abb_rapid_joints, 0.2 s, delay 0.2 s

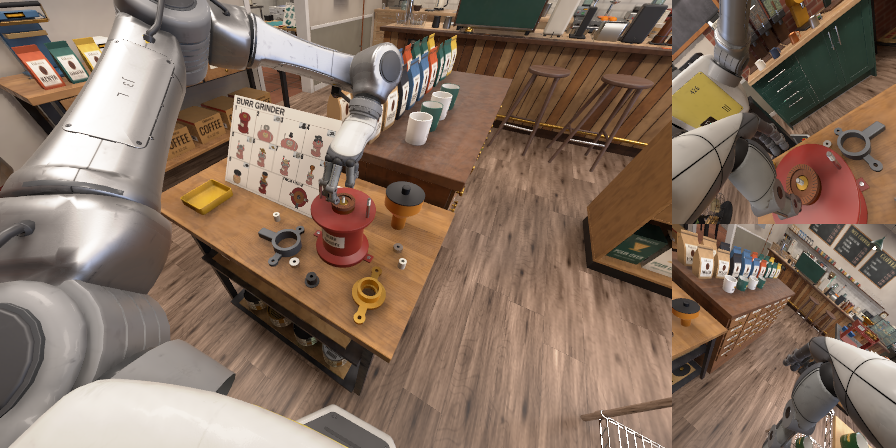R joints 16 106 31 109 -75 94 -150, 406 -390 443, 0 0 -100, 100 0 0, 104, tips 9 -10 133, 25 112 135, 7 113 135, -11 113 131. L joints 106 55 -111 82 -42 102 32, 534 206 217, -1 -1 -100, 100 -7 -1, 67, tips 12 -9 134, 25 -92 135, 7 -93 135, -11 -43 71. Torso joints 646. Base. Head 25 45. Camera 129 31 546, 64 30 -71, 42 -91 0
T_ROB_R: MoveAbsJ [15.8,106.4,31.1,108.6,-75.0,93.9,-149.7], vmax, fine, tool0;
T_ROB_R: g_MoveTo 103.7;
T_ROB_R: Set_thumb [8.8,-10.0,133.1];
T_ROB_R: Set_index [24.9,112.2,134.9];
T_ROB_R: Set_middle [6.5,112.7,135.3];
T_ROB_R: Set_ring [-11.4,113.1,131.4];
T_ROB_L: MoveAbsJ [106.2,55.0,-110.8,82.2,-41.7,101.7,32.2], vmax, fine, tool0;
T_ROB_L: g_MoveTo 67.4;
T_ROB_L: Set_thumb [11.7,-8.9,134.0];
T_ROB_L: Set_index [25.5,-92.3,135.4];
T_ROB_L: Set_middle [6.7,-92.6,135.3];
T_ROB_L: Set_ring [-10.8,-43.3,71.2];
Set_torso [645.6];
Set_base [0.0,0.0,0.0];
Set_head [24.8,45.3];

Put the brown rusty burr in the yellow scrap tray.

T_ROB_R: MoveAbsJ [15.8,106.3,31.1,108.5,-75.0,93.9,-149.8], vmax, fine, tool0;
T_ROB_L: MoveAbsJ [103.3,52.6,-110.8,81.3,-45.3,99.8,28.8], vmax, fine, tool0;
T_ROB_L: g_MoveTo 67.2;
T_ROB_L: Set_thumb [11.4,-8.7,133.9];
T_ROB_L: Set_index [25.5,-92.5,135.4];
T_ROB_L: Set_middle [6.7,-92.8,135.3];
T_ROB_L: Set_ring [-10.8,-43.3,71.3];
Set_base [0.0,0.1,0.0];
